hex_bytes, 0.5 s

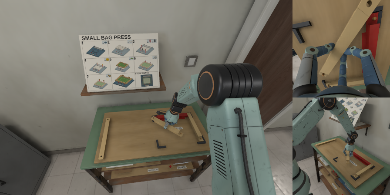R 147 669 473, -15 99 5, 55 4 83, 20, tips 0 -26 146, 7 12 141, -8 12 141. Base. Camera 741, 0 66 75, 100 0 0

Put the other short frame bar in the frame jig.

8C673383479580CC8CF6B80080080080D7F28007F37F2800800800800
